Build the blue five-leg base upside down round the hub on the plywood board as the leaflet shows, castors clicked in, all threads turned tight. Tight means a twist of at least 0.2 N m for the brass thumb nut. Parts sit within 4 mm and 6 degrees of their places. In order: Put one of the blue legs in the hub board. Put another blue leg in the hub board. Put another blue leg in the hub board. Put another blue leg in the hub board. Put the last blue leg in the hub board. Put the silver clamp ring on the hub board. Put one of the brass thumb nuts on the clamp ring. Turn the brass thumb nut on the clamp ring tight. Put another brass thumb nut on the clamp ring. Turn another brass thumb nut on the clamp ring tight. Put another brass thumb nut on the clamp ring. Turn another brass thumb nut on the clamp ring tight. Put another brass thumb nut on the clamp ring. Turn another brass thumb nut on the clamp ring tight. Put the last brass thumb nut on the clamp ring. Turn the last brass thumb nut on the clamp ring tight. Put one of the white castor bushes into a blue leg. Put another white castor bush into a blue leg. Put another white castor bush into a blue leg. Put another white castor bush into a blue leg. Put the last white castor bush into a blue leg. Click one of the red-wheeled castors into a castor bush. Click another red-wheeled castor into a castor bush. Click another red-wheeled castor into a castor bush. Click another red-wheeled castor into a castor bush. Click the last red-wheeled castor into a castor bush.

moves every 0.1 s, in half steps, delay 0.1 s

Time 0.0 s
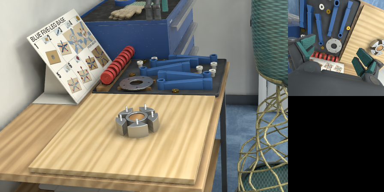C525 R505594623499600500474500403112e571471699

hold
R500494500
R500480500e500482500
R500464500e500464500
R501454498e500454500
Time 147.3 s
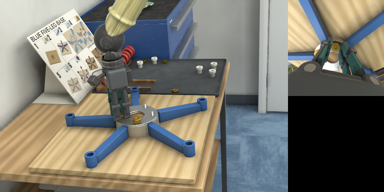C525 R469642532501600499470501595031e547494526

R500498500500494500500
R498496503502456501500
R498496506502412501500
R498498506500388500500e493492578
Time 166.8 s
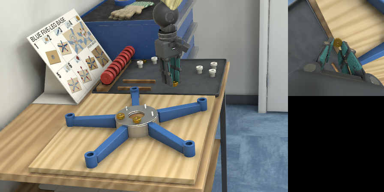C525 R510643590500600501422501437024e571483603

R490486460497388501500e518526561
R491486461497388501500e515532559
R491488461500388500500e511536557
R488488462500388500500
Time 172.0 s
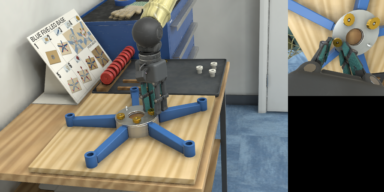C525 R495641537500600500427500568033e555526624

R495500492
R491500487
R488500485
R487500487
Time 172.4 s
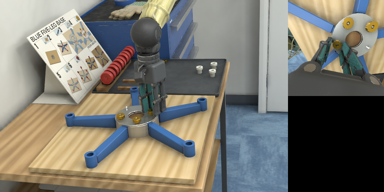C525 R493641535500600500427500568033e553526622

hold
R498500496
hold
hold
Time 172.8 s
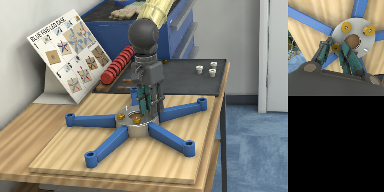C525 R492641534500600500427500568033e552526620

R501500498500500500468
hold
hold
hold
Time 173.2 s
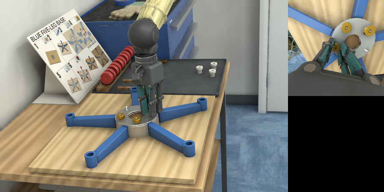C525 R492641534500600500427500568022e552526620

R500498500500506500500
R500498500500542500500
R500498500501582498500e499482487
R500498500503600499500
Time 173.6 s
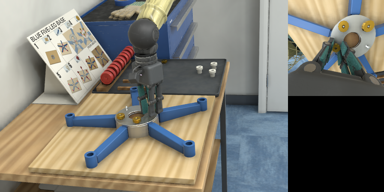C525 R492641534500600499443500582022e552525620

R500498500503602499500e498474480
R500498500502602501500
R500498500502604501500e501468477
R500498500503608499500
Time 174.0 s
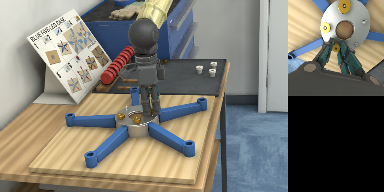C525 R492641534500600499517501599022e552519616

R500498500503608499500e499464468
R500498500503608499500
R500498500503608499500e499462464
R499498502503606499500
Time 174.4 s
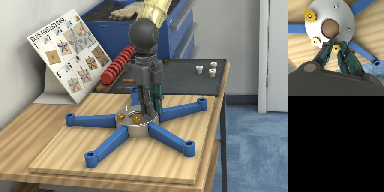C525 R492641533500600499583501556022e552512610

R499498502503608499500
R499498502503612499500e501456449
R499498502503614499500
R499498502501616498500
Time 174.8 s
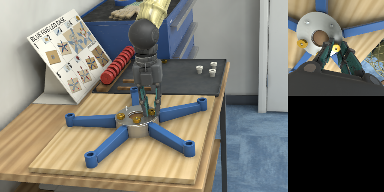C525 R492641533500600500597500477022e551503600

R499498502503618499500e502452430
R499498502503618499500
R498496503503618499500
R498496503503618499500
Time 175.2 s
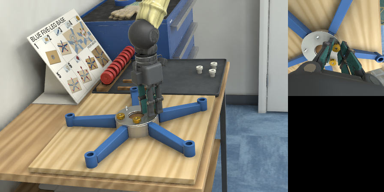C525 R492641533500600499545499410022e552494586

R498496503503618499500e506464412
R498496503503618499500
R498496503503620499500e508472408
R498496503504620500500
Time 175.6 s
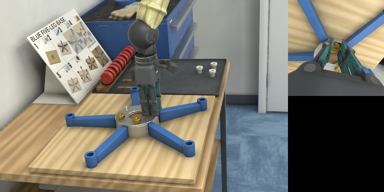C525 R492641533501600498459499409022e553486569

R497496505504618500500e508480408
R497496505504618500500
R497494505503618499500
R497494505504618500500
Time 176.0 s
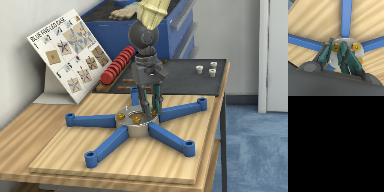C525 R492642533500600499403500475022e554483551

R497494505504618500500e512496410
R497494505504618500500
R497494505503610502500e510502424
R495494504503598502500e509502449
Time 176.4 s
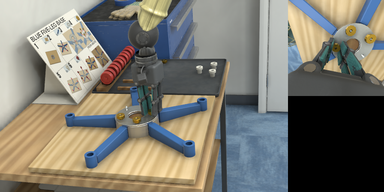C525 R493642533501600499419501558022e555482533

R494494506502584501500e505500477
R496494507502550501500e504498490
Re502496497
R494494506502502501500
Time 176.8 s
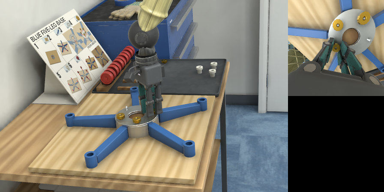C525 R493642533501600499456501590022e556483528

hold
R500500500500500500500
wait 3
R500500500500500500500
hold
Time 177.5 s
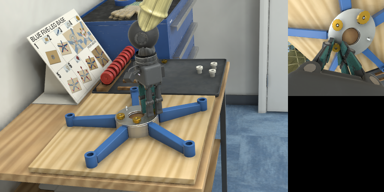C525 R493642533501600499457501590022e556483527

hold
hold
R500500500500498500510
R500500500500498500509
hold
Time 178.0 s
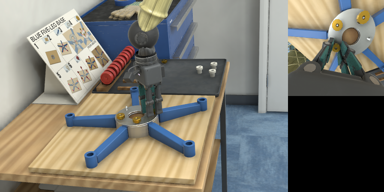C525 R493642533501600499457501590022e556483527

hold
R501500498500498500500
R500498500502464501500
R498496503502416501500
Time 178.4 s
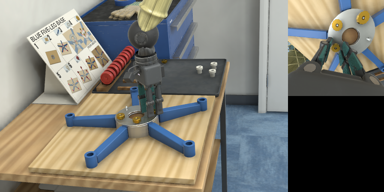C525 R492642533501600499457501590031e556483527

R498496503500388500500e493494578
R499498502500382500500
R500500500500382500500
R501500498498382499500e491506586
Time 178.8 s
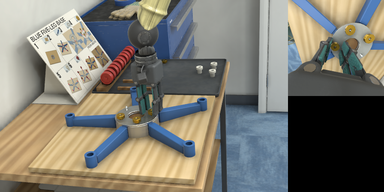C525 R492641534500600500407500537031e555482541

R501500498498382499500
R499500502498384499500e492514587
R501502498500384500500e492520587
R501500498500382500500
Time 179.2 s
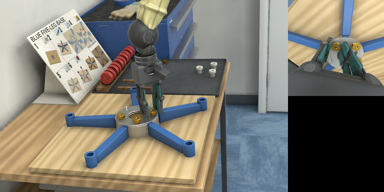C525 R492641534500600500413500451031e553484559

R503500499500382500500
R500500500498384499500e495534587
R501500498498384499500
R501502498500382500500e494544584
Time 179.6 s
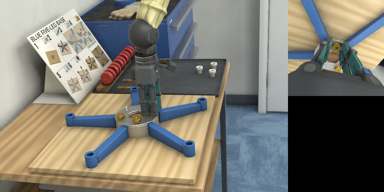C525 R492641534500600500482500402031e552489577

R501500498500382500500
R501502498498384499500
R501502498498384499500e496548566
R500500500499386502500
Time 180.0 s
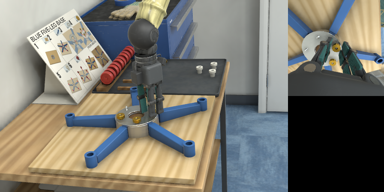C525 R492641534500600500565500424031e551499594

R500500500499390502500e501544555
R501500498498392499500
R501502498498392499500
R501502498500392500500e500538538
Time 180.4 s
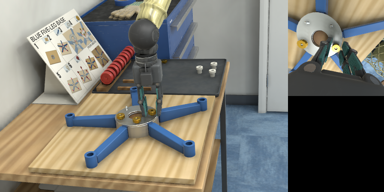C525 R492641534500600500600500498031e551509606

R501500498500394500500
R500500500498394499500e500536533
R500500500497392501500
R501500498499392502500e502532527
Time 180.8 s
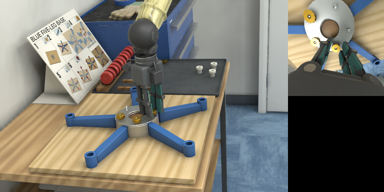C525 R492641534500600500571500571031e551516613

R501500498499394502500
R501500498500396500500e501532522
R500500500500396500500
R501500498498396499500e500530519
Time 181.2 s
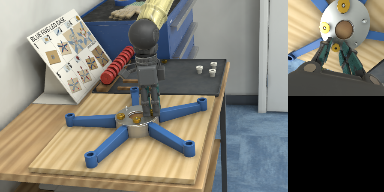C525 R492641534500600500499500600031e552523618

R501500498498398499500
R500500500500412500500
R498500499500448500500
Re501506506
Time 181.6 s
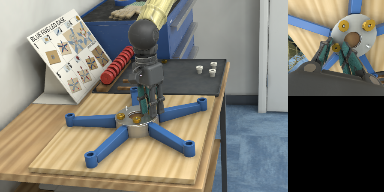C525 R492641534500600500432500573031e552528621

hold
hold
R501500498500500500469
R501500498
